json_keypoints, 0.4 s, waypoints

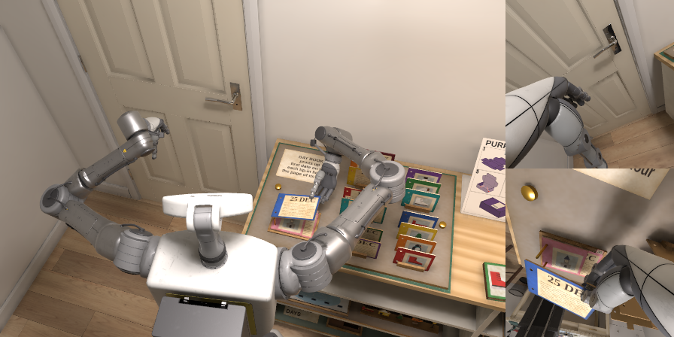R 515 -224 134, -91 41 -6, -2 -19 -98, 0, tips 17 42 133, 24 57 135, 6 56 135, -11 57 129. L 585 336 290, 0 0 -100, -100 0 0, 104, tips 9 10 133, 25 -112 135, 7 -113 135, -11 -113 131. Base. Camera -467 -243 1523, 61 14 -78, 15 -99 -6
{"right": {"points": [624.4, -272.9, 140.5, 515.4, -221.8, 143.5, 514.9, -225.5, 123.9], "thumb": [17.3, 42.4, 133.4], "index": [24.4, 56.5, 135.1], "middle": [6.4, 56.3, 134.7], "ring": [-11.3, 57.2, 129.4]}, "left": {"points": [585.2, 336.2, 410.3, 523.0, 336.0, 290.5, 646.7, 336.1, 290.1], "thumb": [8.8, 9.9, 133.1], "index": [24.9, -112.5, 134.8], "middle": [6.5, -112.5, 135.3], "ring": [-11.4, -113.2, 131.3]}, "base": [0.0, 0.0, 0.000]}

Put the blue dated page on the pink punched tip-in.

{"right": {"points": [624.2, -267.7, 124.2, 515.2, -216.6, 121.2, 516.0, -220.0, 101.5], "thumb": [21.1, 61.3, 125.7], "index": [22.9, 47.1, 131.2], "middle": [6.0, 50.4, 131.8], "ring": [-11.3, 56.7, 129.2]}, "left": {"points": [585.2, 336.2, 410.2, 523.2, 336.0, 290.3, 646.9, 336.2, 290.1]}, "base": [0.0, -0.1, 0.000]}
